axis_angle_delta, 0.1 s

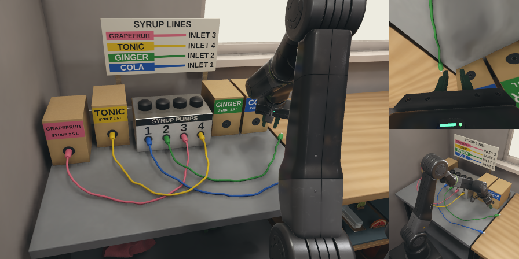R 622 -81 81, 43 -14 -89, 32 95 0, 28. Camera -271 242 575, 86 -5 -51, -3 -100 5

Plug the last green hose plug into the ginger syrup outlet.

position: 1.6 -4.2 -1.5; rotation: -0.12 -0.03 -0.99 5.5
